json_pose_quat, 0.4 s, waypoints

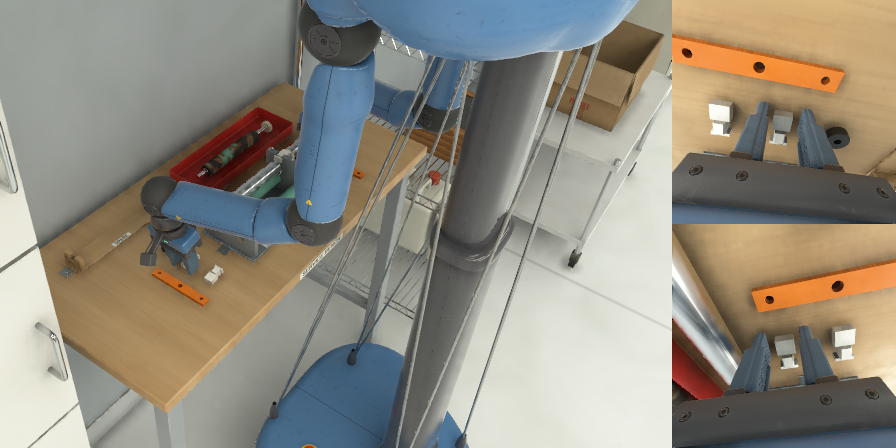R 383 -228 839, 0 21 -98, -100 1 0, 34. L 394 226 838, 0 -21 -98, 100 0 -1, 34. Base. Camera -388 1014 1992, 35 -64 -68, -83 -55 9
{"right": {"position": [0.383, -0.228, 0.839], "rotation": [0.075, -0.701, 0.705, 0.077], "gripper": 0.034}, "left": {"position": [0.394, 0.226, 0.838], "rotation": [0.074, 0.701, 0.705, -0.078], "gripper": 0.034}, "base": [0.000, 0.000, 0.000]}

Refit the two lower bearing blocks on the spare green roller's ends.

{"right": {"position": [0.383, -0.229, 0.837], "rotation": [0.076, -0.701, 0.705, 0.075], "gripper": 0.012}, "left": {"position": [0.393, 0.226, 0.836], "rotation": [0.075, 0.701, 0.705, -0.076], "gripper": 0.012}}
